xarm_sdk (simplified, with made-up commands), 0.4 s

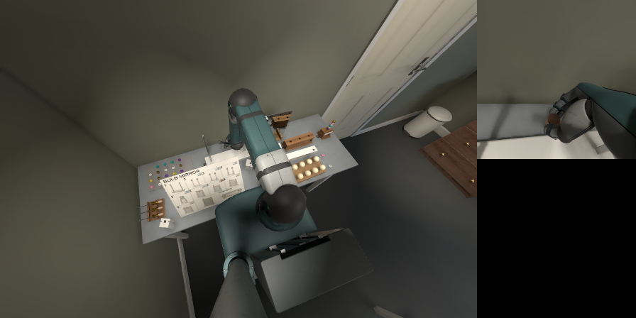R 605 50 98, 13 38 -92, 88 -47 -7, 20, tips 15 28 124, 21 63 126, 4 65 125. Base. Head -18 62. Camera 2 153 1028, 45 -14 -88, -31 -95 0
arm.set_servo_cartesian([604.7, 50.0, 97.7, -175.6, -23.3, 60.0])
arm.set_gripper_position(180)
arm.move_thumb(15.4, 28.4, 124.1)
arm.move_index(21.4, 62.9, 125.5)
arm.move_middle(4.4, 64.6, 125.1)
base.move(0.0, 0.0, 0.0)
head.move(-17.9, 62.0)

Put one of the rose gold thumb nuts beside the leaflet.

arm.set_servo_cartesian([528.5, 19.3, 133.1, -173.4, -21.8, 55.8])
arm.set_gripper_position(42)
arm.move_thumb(17.4, 46.5, 118.6)
arm.move_index(20.4, 49.8, 121.0)
arm.move_middle(4.2, 58.5, 122.5)
base.move(-0.1, 0.0, 0.0)
